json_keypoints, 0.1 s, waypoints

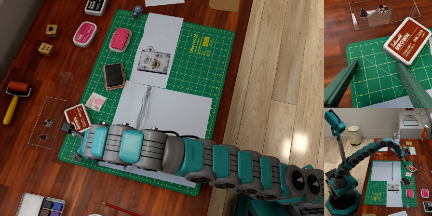R 544 599 771, 44 26 -86, 47 -88 -2, 80. Camera 121 502 1794, 36 -16 -92, -49 -87 -4
{"arm": {"points": [491.0, 567.8, 874.1, 520.1, 643.0, 772.2, 567.5, 555.0, 769.7]}}

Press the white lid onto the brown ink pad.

{"arm": {"points": [498.4, 564.8, 876.8, 528.5, 640.4, 775.4, 575.0, 551.9, 772.6]}}
